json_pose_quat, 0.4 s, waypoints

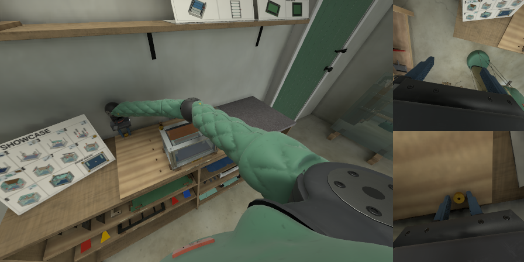R 935 111 878, 0 0 -100, -1 100 0, 37. L 496 602 1434, 0 0 -100, 0 -100 0, 110. Base. Head -27 43. Camera 136 -30 1534, 64 -33 -69, -45 -89 1
{"right": {"position": [0.935, 0.111, 0.878], "rotation": [0.002, 0.004, -1.000, 0.001], "gripper": 0.037}, "left": {"position": [0.496, 0.602, 1.434], "rotation": [0.001, 1.000, 0.000, -0.001], "gripper": 0.110}, "base": [0.000, 0.000, 0.000], "head": [-0.470, 0.756]}

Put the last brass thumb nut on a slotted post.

{"right": {"position": [0.935, 0.112, 0.880], "rotation": [0.003, 0.004, -1.000, 0.002], "gripper": 0.000}, "left": {"position": [0.496, 0.602, 1.433]}, "head": [-0.467, 0.755]}
